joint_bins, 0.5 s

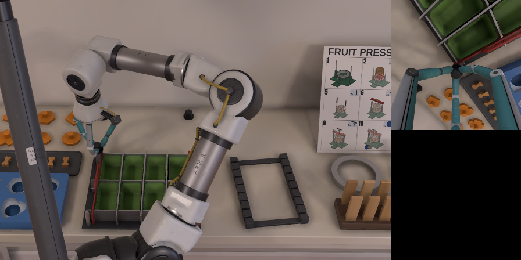R joints 0 139 46 108 -57 80 130, 574 -175 904, 18 -6 -98, -12 99 -9, 15, tips 0 -14 198, 11 7 198, -13 7 198. Torso joints 70. Base. Camera -563 -7 1980, 69 -27 -67, -34 -94 3

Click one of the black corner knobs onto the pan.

126 128 126 130 126 124 129 19 128 129 127 128 128 128 128 128 128 127 128 128 128
